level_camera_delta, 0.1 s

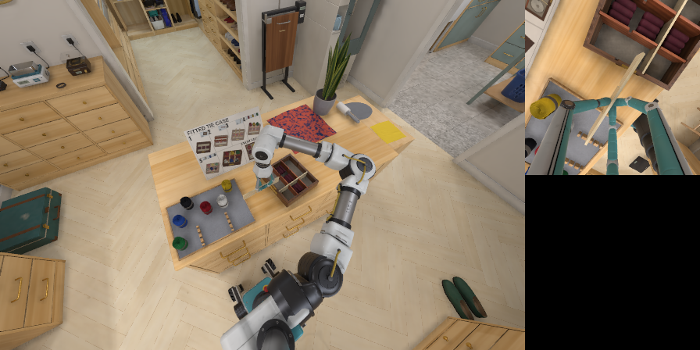R -5 800 416, -3 100 -2, 54 0 -84, 1, tips 0 -9 199, 4 3 199, -5 3 198. Camera 922, 0 85 52, 100 0 0

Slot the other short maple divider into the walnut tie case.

R555500554500497500512t500517493i486485491m514487492
